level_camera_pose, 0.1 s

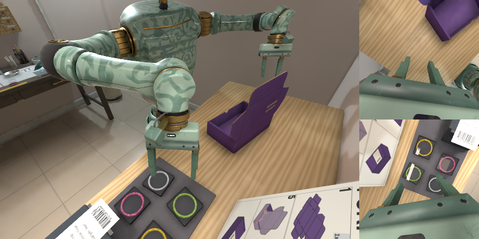R -38 343 226, -7 94 -32, -99 -4 10, 85. L 371 326 679, -6 96 -29, -97 1 24, 45. Base. Camera 475, -4 63 77, 100 7 0
R490586307493594468401496510085 L593581420494596471403501524045 B500500500

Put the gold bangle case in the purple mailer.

R483588291481592465409497542096 L593582420494596472403501524045
